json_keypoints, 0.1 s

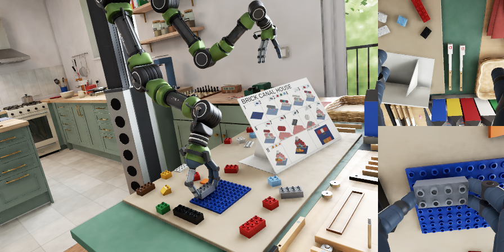R 467 -485 51, 2 4 -100, 37 93 4, 57, tips 0 -36 145, 12 38 147, -12 38 147. L 600 239 379, 0 0 -100, 47 88 0, 126, tips 0 75 145, 12 -74 147, -12 -74 147. Base. Camera 811 -1198 467, -44 86 -25, 90 40 -17
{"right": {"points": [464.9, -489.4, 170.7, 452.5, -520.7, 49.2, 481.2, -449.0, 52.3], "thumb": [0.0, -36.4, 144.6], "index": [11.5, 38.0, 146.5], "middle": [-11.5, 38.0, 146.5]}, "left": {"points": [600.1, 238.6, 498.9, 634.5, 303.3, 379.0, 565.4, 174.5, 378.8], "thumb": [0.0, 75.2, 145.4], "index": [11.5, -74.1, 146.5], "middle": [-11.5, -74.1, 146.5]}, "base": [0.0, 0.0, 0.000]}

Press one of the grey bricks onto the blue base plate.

{"right": {"points": [466.7, -485.1, 165.7, 456.2, -511.7, 45.0, 478.8, -453.6, 46.4], "thumb": [0.0, -11.2, 137.8], "index": [11.5, 15.2, 142.4], "middle": [-11.5, 15.1, 142.4]}, "left": {"points": [600.2, 238.6, 498.9, 634.6, 303.2, 379.0, 565.5, 174.5, 378.8]}}
